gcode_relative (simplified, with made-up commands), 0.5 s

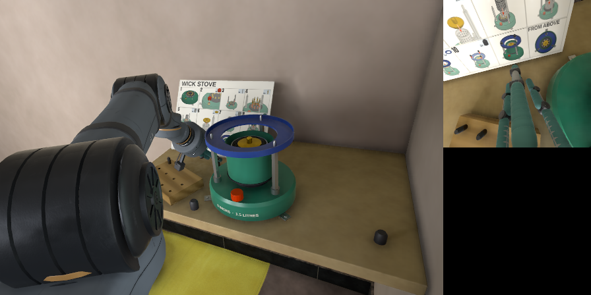R 832 309 57, 72 0 -70, 34 -87 36, 44. Base. Camera 117 -145 523, 77 45 -46, 45 -89 -11

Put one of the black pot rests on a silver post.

G91 G1 X9.9 Y-0.5 Z-19.5 A-0.3 B0.5 C0.0 S44.4
